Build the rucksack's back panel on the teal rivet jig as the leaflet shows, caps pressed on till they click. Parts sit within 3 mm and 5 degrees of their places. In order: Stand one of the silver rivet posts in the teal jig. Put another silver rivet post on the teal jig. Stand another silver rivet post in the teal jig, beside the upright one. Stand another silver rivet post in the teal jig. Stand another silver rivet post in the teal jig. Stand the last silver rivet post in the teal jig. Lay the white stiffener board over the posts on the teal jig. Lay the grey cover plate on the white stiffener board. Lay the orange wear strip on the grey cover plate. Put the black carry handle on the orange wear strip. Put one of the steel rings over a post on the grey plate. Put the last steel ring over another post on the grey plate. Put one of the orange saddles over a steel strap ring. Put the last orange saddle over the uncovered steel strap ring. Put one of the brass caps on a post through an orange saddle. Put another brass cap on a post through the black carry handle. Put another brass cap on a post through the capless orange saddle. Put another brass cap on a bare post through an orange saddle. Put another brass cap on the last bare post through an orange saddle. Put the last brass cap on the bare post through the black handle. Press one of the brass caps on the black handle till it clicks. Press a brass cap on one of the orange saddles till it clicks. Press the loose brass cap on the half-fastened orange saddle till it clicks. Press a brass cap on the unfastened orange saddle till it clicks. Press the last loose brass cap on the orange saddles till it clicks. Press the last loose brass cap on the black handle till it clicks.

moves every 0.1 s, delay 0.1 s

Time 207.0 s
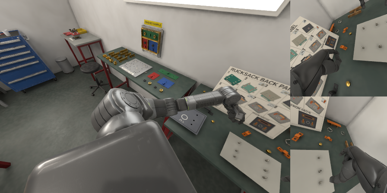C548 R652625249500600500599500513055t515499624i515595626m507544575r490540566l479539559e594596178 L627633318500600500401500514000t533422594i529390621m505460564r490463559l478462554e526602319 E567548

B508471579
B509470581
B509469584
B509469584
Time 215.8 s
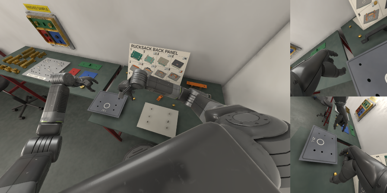C556 R469623336500600500420500561055t515499624i515595626m507544575r490540566l479539559e563600313 L406630355500600500486500401048t522488628i518393624m506458571r490462562l479462556e404600256 E477555

Lt495515496l500499503
Lm500499501r500499501
R499498500t500503500i500498500 L501498498500501500500t499495501i500503501r500498502
R494495504499497501500t500505500i500496500 L503493494500505500500t500488501i500508501
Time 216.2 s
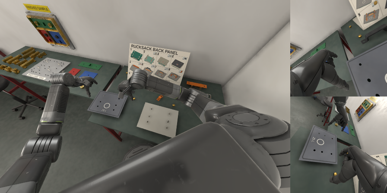C556 R469623336500600500420500561055t515499624i515595626m507544575r490540566l479539559e563600313 L406630355500600500486500401071t515512623i515395624m506456574r490461564l478461560e404600256 E477555

R486493511499494501500 L505489489500511501500t500485501i500511501
R475499521498489502500t500501500i500501500 L509490481501519502500i500512500
R465508529496485502500t500514500i500487500m500500498r500501499l500500499 L512494475501526502500t500494500i500509501m500500499l500500499
R459515533495483502500t500501500i500498500m499500500r500500501l500500501 L514498471501530502500t501475498i501527499m500500497r500500498l500500498
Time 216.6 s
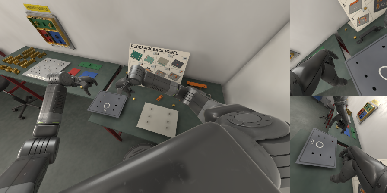C555 R464621340499600498416500554049t515503624i515592626m507544575r490540566l479539559e558598316 L408627351499600501472500404050t515497625i515407625m506456574r490460566l479461560e402599254 E477555

R458518534496483503500t500511500i500490500m500500499r499500500l500499500 L514500470500531502500t499500500i500501500m500501500r500500501l501500500
R460522533496484503500t500494500i500505500m500500501r500500501l500500501 L515502469501531501500m500500501r500500501
R465523529497486502500 L515502469501531501500t499513500l500500501
R475521520498490501500 L516503469501531501500
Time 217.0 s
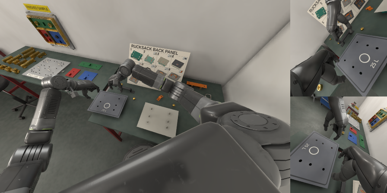C556 R446630355498599490405501531041t515509625i515586626m506544574r490540566l478539560e537592320 L415627338496600504431500427043t515493625i515413626m506457574r490460566l479461560e397600246 E477555

R486517511499494501500i500502499 L516503469501532501500
R495510504500497501500 L516504469502532501500
L516504469502532501500
L516506469501531501500
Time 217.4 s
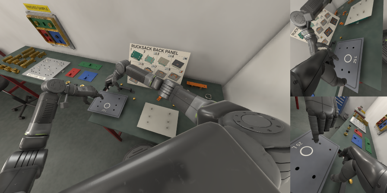C556 R441636359498599488403501523047t515505625i515589625m506544574r490540566l478539560e531590319 L420629328497600507409500458047t515496624i515411625m506456574r490460566l478461560e395601244 E477555

L515507470501531500500
L514508471502531500500
L513509474502528500500
L510511479501521500500
